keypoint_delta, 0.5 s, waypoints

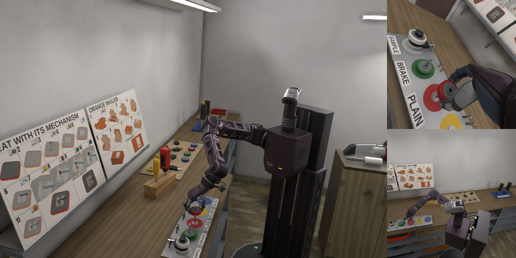R 39 732 1105, 0 100 0, -97 0 -26, 42, tips 12 11 104, 20 65 105, 5 66 105, -9 36 47, -18 35 43. Base. Camera 817, 1 32 95, 100 -4 0

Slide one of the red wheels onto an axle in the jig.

R500526500486501496515501504t502524495i499489498m500487497r500500500l500500500
